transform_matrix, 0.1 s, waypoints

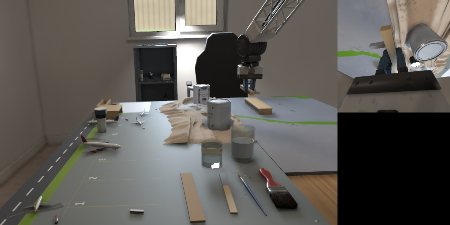R 909 301 191, 9 0 -100, 3 100 0, 16. Camera -396 661 414, 97 -1 -23, -2 -100 -3
matrix: -0.996 0.030 0.086 0.909 0.031 1.000 0.001 0.301 -0.086 0.004 -0.996 0.191; gripper: 0.016

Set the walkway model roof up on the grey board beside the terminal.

matrix: -0.993 0.076 0.090 0.967 0.076 0.997 -0.004 0.247 -0.090 0.003 -0.996 0.190; gripper: 0.000
